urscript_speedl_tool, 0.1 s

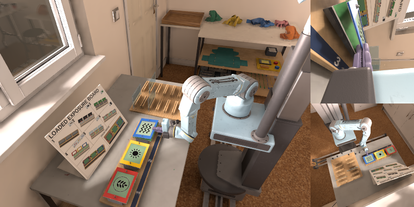R -15 867 787, -95 12 29, -11 -99 4, 2. Base. Camera 1665, -1 65 76, 100 1 0

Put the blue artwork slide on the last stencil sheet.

speedl(in_tool([0.000, 0.000, -0.003, 0.00, 0.00, 0.00]), a=5)
rq_move(207)
set_base([0.000, 0.000, 0.00])
